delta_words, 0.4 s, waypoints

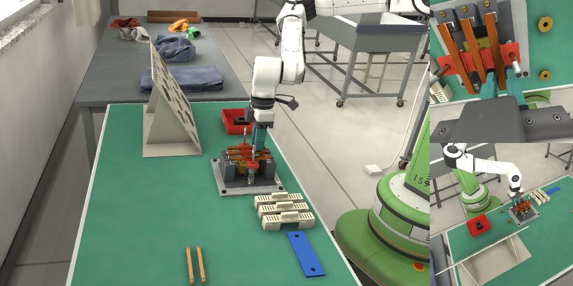R 151 542 969, 0 100 0, -15 0 99, 19. Base. Camera 639, 2 49 87, 100 -4 0

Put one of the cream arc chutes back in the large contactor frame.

R right 8 up 49 near 32 ccw 12 open 35 B500500500
